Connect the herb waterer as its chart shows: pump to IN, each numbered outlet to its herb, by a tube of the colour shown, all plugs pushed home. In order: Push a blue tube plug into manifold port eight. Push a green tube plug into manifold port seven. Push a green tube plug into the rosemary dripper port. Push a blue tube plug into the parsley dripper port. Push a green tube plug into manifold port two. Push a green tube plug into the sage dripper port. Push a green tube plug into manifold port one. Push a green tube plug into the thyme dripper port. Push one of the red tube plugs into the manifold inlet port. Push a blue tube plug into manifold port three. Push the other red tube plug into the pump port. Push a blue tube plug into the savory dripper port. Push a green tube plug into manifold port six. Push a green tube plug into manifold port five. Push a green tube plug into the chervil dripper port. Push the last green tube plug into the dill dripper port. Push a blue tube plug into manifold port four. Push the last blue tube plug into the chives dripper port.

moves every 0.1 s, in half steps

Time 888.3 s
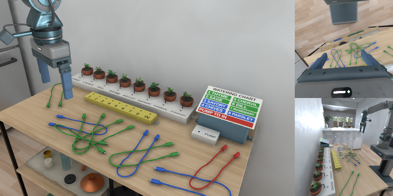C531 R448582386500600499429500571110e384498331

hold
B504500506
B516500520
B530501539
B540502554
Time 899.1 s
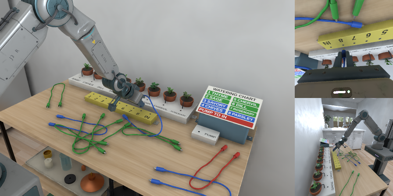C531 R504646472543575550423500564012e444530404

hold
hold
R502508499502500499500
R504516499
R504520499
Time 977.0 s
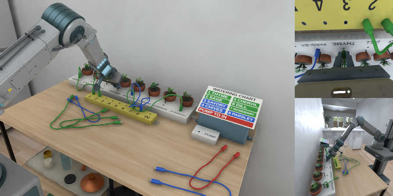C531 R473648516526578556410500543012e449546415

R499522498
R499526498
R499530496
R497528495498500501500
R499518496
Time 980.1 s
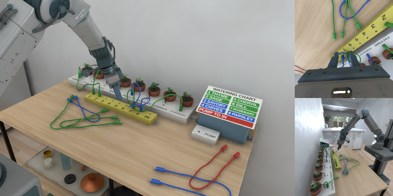C531 R482633464524597508473499596034e448524391

R578506423491560533504e558528461
R576504425496560532500e557530457
R574504429500560531503
R578506431504560532500
R578506438508560531500
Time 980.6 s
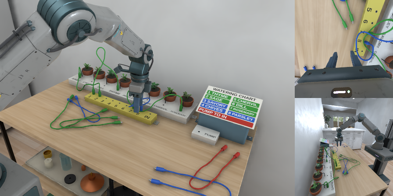C531 R503635445495600502530500595041e463532380

R579508442511560528500
R580508447514560524503
R583510451517560521500e544542443
R584512454518562519500e542544443
R585512458520562518500
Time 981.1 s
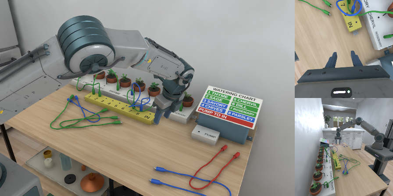C531 R525637431481595524578500563044e475543365

R586512463521562514500
R590514464522562512500
R593516467523564508500
R593516467524564504500
R593516467522564502500e516534455
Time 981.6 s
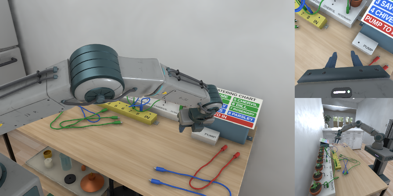C531 R550642422496586551600500508044e482554354

R595516467523564500500
R597516468524564496500
R598514466523564492500
R598514464521564489500
R599514462520562489500
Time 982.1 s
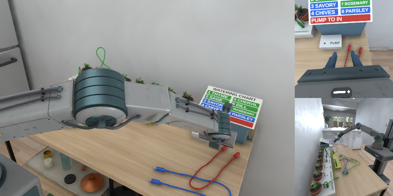C531 R577646412534573559586500450044e485562345

R590512464518558488500
R572510471514546487500
R549506480509532490500
R523502492503518495500
R504500499
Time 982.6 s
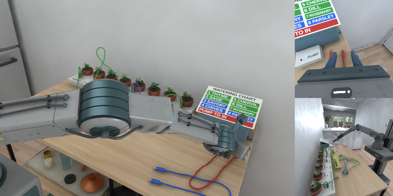C531 R591648406557565551566501425044e487568345

hold
hold
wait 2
R501502502500500500494
R506512510500498500500
R510526517500498500493
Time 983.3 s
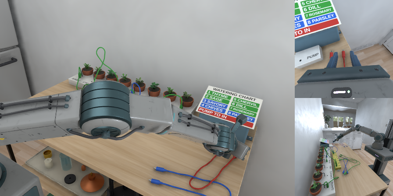C531 R591650408557565551567500426032e487569346

R512538518501498498500
R512544516501498498500
R510538511
R504530507
hold
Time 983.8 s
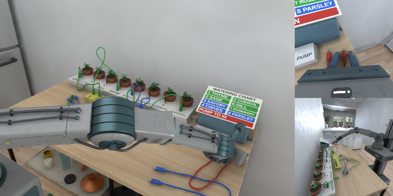C531 R594660411557564552568500426032e489579350

R500504500
hold
R500502500500500500468
hold
hold
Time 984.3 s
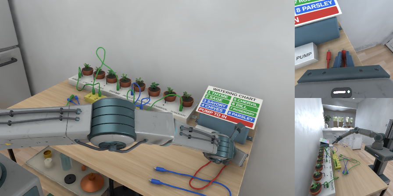C531 R594660411557564552568500426012e490580350

hold
hold
hold
R498478501497494503500
R493456502495486505500
R479438503490470508500e493464504
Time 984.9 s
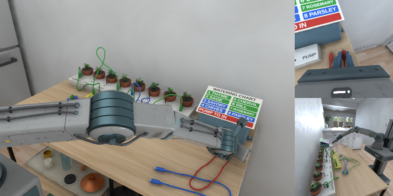C531 R593654411551567554573500432012e489576351

R460436504484456512500e496470501
R445448504480446513500e496478507
R433468503478438513500
R427484504477436510500
R425492501476436506500
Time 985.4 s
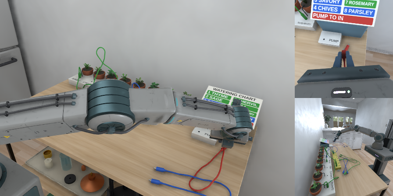C531 R577644412513581557598499479012e488571353

R426492499474436504500
R426494499473436501500
R426494497474438497500
R428492498474438495500
R430492498475436493500
